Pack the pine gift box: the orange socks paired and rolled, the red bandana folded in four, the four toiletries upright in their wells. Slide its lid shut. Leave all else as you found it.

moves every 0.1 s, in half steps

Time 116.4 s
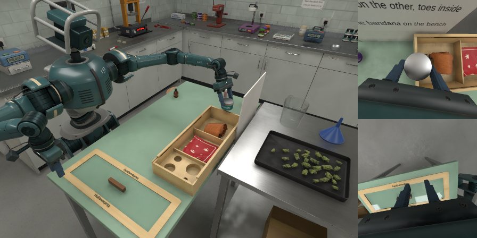C536 R389650377500600500418500557037e316611374 L565655503529590467424500435063e489612564

B500490500
B500490500
B500491500
B500492500
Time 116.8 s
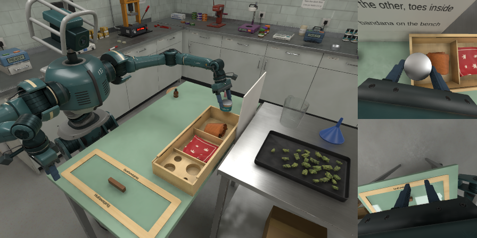C536 R386650373500600500418500557037e313611370 L563655499529590467424500435063e486612561

B499493500
B499493500
B500494501
B500494501
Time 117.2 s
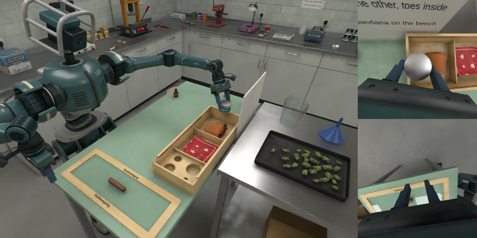C536 R384649371500600500418500557037e312611368 L561655497529590467424500435063e484612559

B500495500
B500496500
hold
B500498500
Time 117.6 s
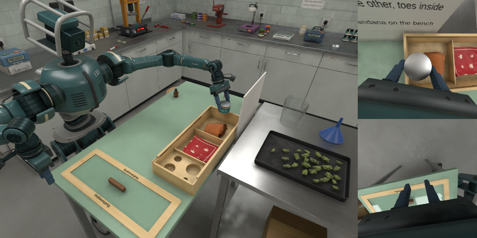C536 R384650369500600500418500557037e311611366 L560655496529590467424500434063e483612557

hold
hold
hold
hold
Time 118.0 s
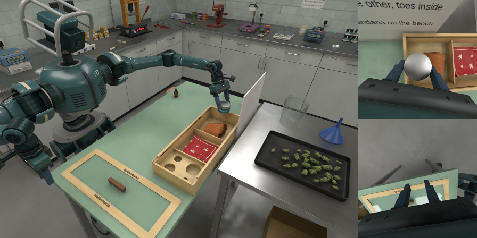C536 R383650369500600500418500557037e310611366 L560655496529590467424500434063e483612557

hold
hold
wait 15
L490498484500504500500
L481500465500510500500
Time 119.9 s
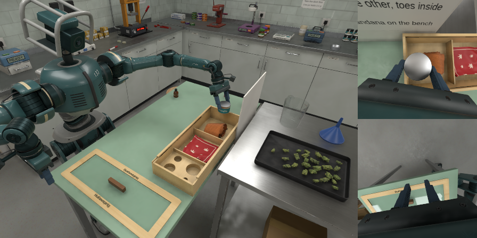C536 R383649369500600500418500557037e310611366 L559655495528590466424500435063e483612557

L468500441500518500500
L458500423500524500500
L448498409500528500500
L445498403500530500500
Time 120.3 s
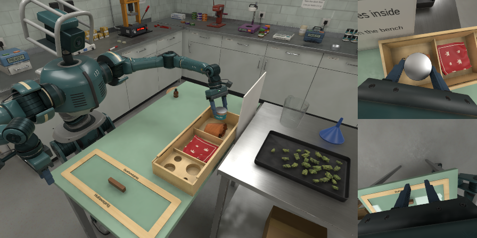C536 R383650369500600500418500557037e310611366 L551656479522590462414500449063e485613551

L443500401500530500500
L443500401498528500500
L445498401498528500500
L445498401500528500500
